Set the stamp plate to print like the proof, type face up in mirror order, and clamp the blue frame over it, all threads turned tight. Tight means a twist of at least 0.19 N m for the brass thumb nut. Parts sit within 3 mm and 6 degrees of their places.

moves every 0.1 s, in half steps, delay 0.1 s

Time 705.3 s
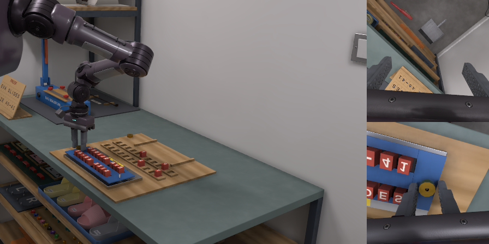C517 R411657651500600500412500548031e466563607 L276578704500600500401500513110e235490643

R499498496500406500500
R500498497501396499500e502490511
R501500499501392499500
R501500499500392500500
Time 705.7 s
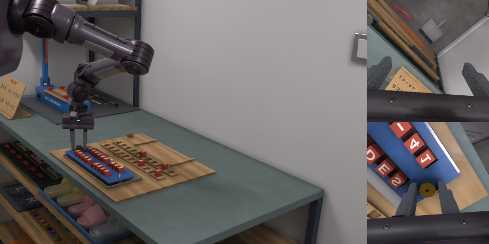C517 R411657651500600500403500478031e467561609 L276578704500600500401500513110e235490643

R500500497500394500500
R500498497500394500500
R499498499500392500500
R497500497500392500500
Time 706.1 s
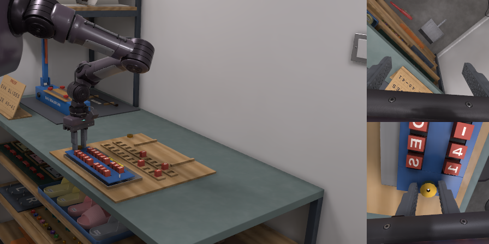C517 R411657651500600500442500419031e467560610 L276578704500600500401500513110e235490643

R499500499500392500500
R500498497500392500500e501490513
R500498497500392500500
R500498500500392500500
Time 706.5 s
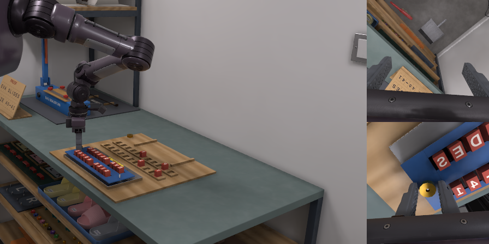C517 R411657651500600500520500402031e467559611 L276578704500600500401500513110e235490643

R499500499500394500500
R500500497500394500500
R500498497501392501500
R500498497501392501500
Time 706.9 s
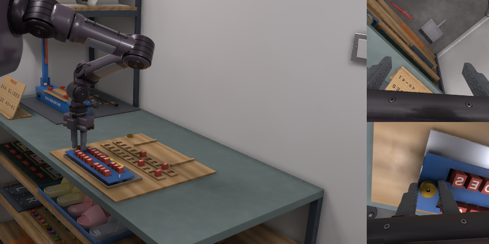C517 R411657651500600499586499449031e467557613 L276578704500600500401500513110e235490643

R501500499500392500500
R500500500500392500500e499490514
R499500499500392500500
R499498499500392500500
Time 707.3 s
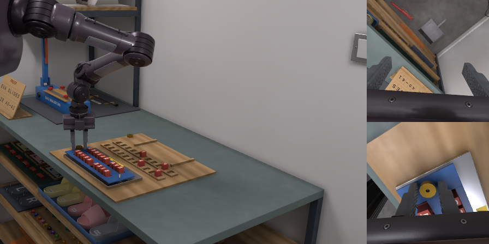C517 R411657651500600500592500539031e467556614 L276578704500600500401500513110e235490643

R500498497500394500500
R500498497501402501500
R500500497500416500500
R500500497500442500469
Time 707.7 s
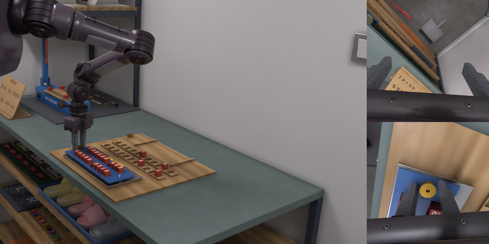C517 R411657651500600500539500592031e468554615 L276578704500600500401500513110e235490643

R500498500500476500500
hold
hold
R500500497
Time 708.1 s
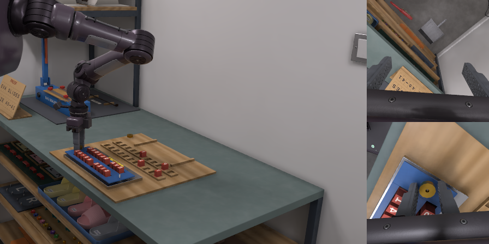C517 R411657651500600500522500598030e467554615 L276578704500600500401500513110e235490643

hold
R500500497500516500500
R500500497500544500500
R500500497501572499500
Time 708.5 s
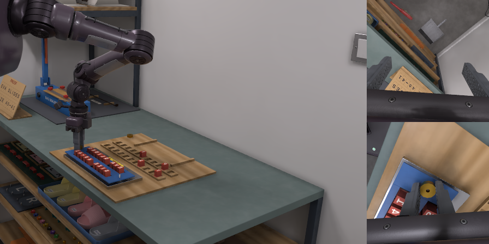C517 R411657651500600500531500595022e467554615 L276578704500600500401500513110e235490643

R500500497501592499500
R500500497500602500500e500502500
R500500497500606500500
R500500497501608499500
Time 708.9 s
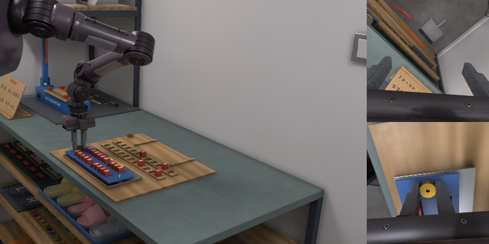C517 R411657651500600500586500551022e467555614 L276578704500600500401500513110e235490643

R500500497501608499500
R500500497500606500500
R500500497500606500500
R500500497500606500500
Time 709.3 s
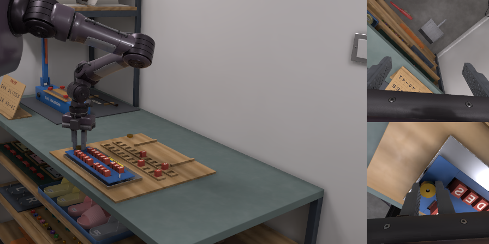C517 R411657651500600500598500482022e467556613 L276578704500600500401500513110e235490643

R499500499500608500500
R499500499500608500500e497506503
R499500499500608500500
R499500499500606500500
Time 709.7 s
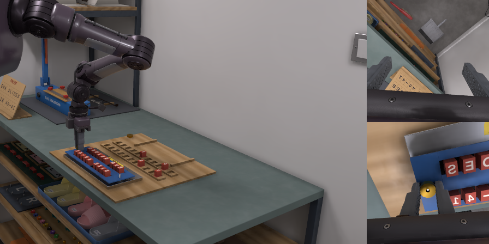C517 R411657651500600500544500410022e467558612 L276578704500600500401500513110e235490643

R499500499500606500500
R499500499500606500500
R499500499500608500500
R499500499500608500500
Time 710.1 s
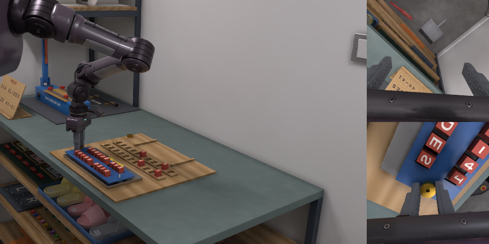C517 R411657651500600500465500406022e467559610 L276578704500600500401500513110e235490643

R499500499500608500500e497504503
R499500499500608500500
R499500499500606500500
R499500499500606500500
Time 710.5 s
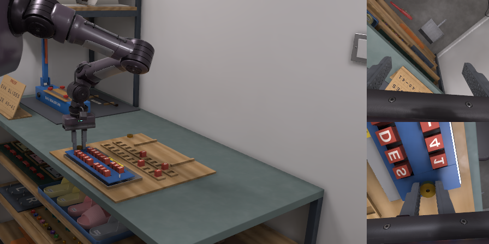C517 R411657651500600500407500462022e467560609 L276578704500600500401500513110e235490643

R499500499500608500500
R500500500500598500500
R500500500500584500500
R500500500501558501500
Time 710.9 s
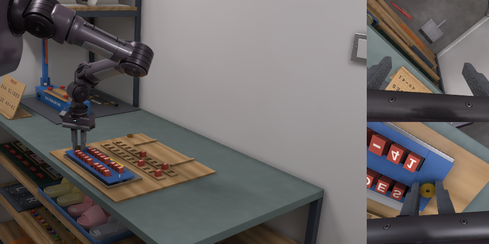C517 R411657651500600500407500537022e466562608 L276578704500600500401500513110e235490643

R500500500501526501500
hold
hold
R500500500500498500510
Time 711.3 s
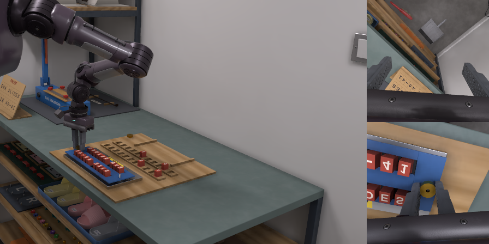C517 R411657651500600500416500554022e466563607 L276578704500600500401500513110e235490643

R500500500500498500509
hold
hold
hold
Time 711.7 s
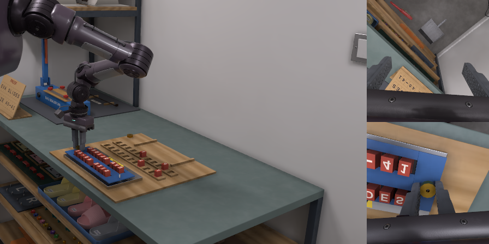C517 R411657651500600500416500554024e466563607 L276578704500600500401500513110e235490643

hold
R499500496500496500500
R499500496500470500500
R500498497500438500500
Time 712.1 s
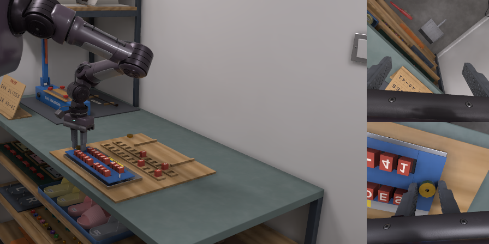C517 R411658651500600500413500550031e466563607 L276578704500600500401500513110e235490643

R501498499501414501500e501490510
R501500499500398500500
R501500499500390500500
R499498499500388500500
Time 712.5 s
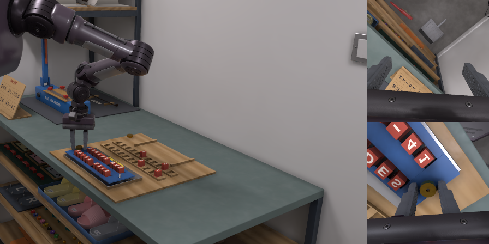C517 R411658651500600500401500483031e466562609 L276578704500600500401500513110e235490643

R500498497500388500500
R500498497500390500500
R500500497500390500500e502490511
R499500499500390500500
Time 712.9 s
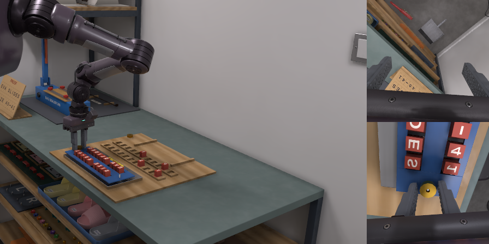C517 R411658651500600499448500415031e467561610 L276578704500600500401500513110e235490643

R499498499500388500500
R499498499501388501500
R500500497501390501500
R500500497500390500500
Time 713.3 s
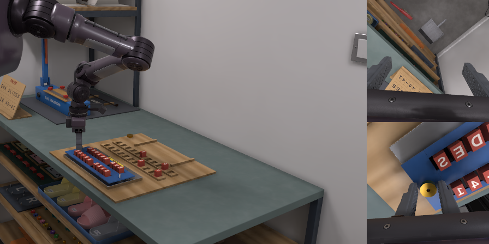C517 R411658651500600500530500405031e467559611 L276578704500600500401500513110e235490643

R500498500501390499500
R500498500501388499500
R500500497500388500500e502488511
R499500499500390500500
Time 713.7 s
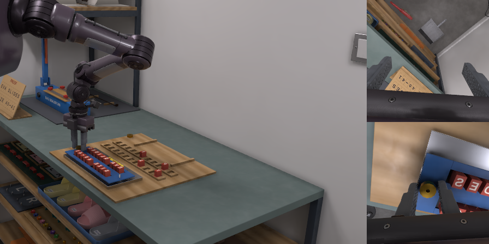C517 R411658651501600500592499460031e467558612 L276578704500600500401500513110e235490643

R500498497500390500500
R500498497500388500500
R500498497500390500500
R499498499500390500500
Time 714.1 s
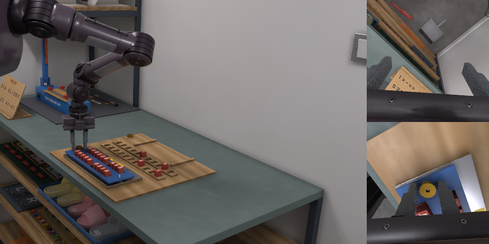C517 R411658651501600500590499543031e467556614 L276578704500600500401500513110e235490643

R499500499500388500500
R499500499500392500500
R501500499500406500500
R501498499500426500469e501490510
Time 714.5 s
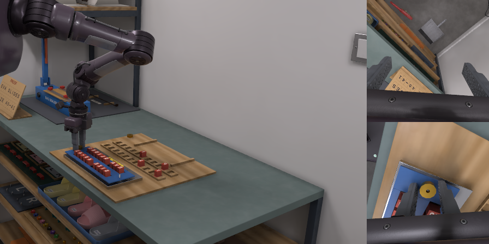C517 R411658651500600500530500596031e467554615 L276578704500600500401500513110e235490643

R500498497500458500500
hold
hold
R500500500500506500500
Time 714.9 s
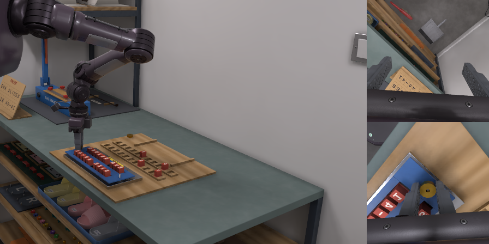C517 R411658651500600500503500600023e468553616 L276578704500600500401500513110e235490643

R500500500500532500500
R500500500500562500500
R499500499500586500500
R500500497500602500500
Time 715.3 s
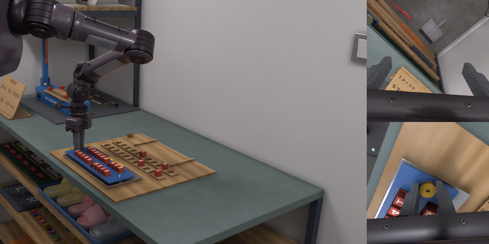C517 R411658651500600500536500593023e468554616 L276578704500600500401500513110e235490643

R500500497500608500500
R500500497500610500500
R500500497500612500500
R499500499500610500500
